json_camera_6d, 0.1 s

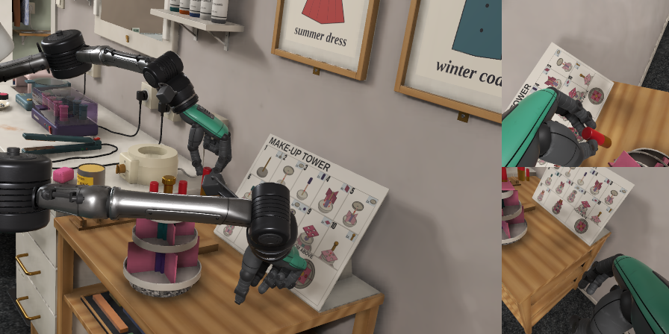R 0 189 945, -36 82 45, 54 -21 82, 38, tips 15 21 124, 23 74 125, 6 73 125, -10 40 66, -21 39 60. L -90 6 1255, -11 94 33, -99 -10 -4, 10, tips 15 -33 125, 24 -59 126, 6 -58 125, -10 -42 57, -22 -41 52. Base. Camera 1432, 11 -94 -32
{"right": {"position": [0.000, 0.189, 0.945], "rotation": [-0.763, -0.533, 0.366, 0.538, -0.210, 0.817], "gripper": 0.038, "thumb": [0.015, 0.021, 0.124], "index": [0.023, 0.074, 0.125], "middle": [0.006, 0.073, 0.125], "ring": [-0.010, 0.040, 0.066], "little": [-0.021, 0.039, 0.060]}, "left": {"position": [-0.090, 0.006, 1.255], "rotation": [0.008, 0.328, -0.945, -0.994, -0.100, -0.043], "gripper": 0.010, "thumb": [0.015, -0.033, 0.125], "index": [0.024, -0.059, 0.126], "middle": [0.006, -0.058, 0.125], "ring": [-0.010, -0.042, 0.057], "little": [-0.022, -0.041, 0.052]}, "base": [0.000, 0.000, 0.000]}

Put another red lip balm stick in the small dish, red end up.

{"right": {"position": [-0.001, 0.189, 0.945], "rotation": [-0.764, -0.532, 0.366, 0.538, -0.211, 0.816], "gripper": 0.038, "thumb": [0.015, 0.020, 0.124], "index": [0.023, 0.074, 0.125], "middle": [0.006, 0.073, 0.125], "ring": [-0.010, 0.040, 0.066], "little": [-0.021, 0.040, 0.060]}, "left": {"position": [-0.127, 0.009, 1.234], "rotation": [0.078, 0.334, -0.939, -0.991, -0.079, -0.110], "gripper": 0.000, "thumb": [0.018, -0.044, 0.122], "index": [0.022, -0.052, 0.123], "middle": [0.006, -0.055, 0.124], "ring": [-0.011, -0.042, 0.057], "little": [-0.022, -0.041, 0.051]}, "base": [0.000, 0.000, 0.000]}
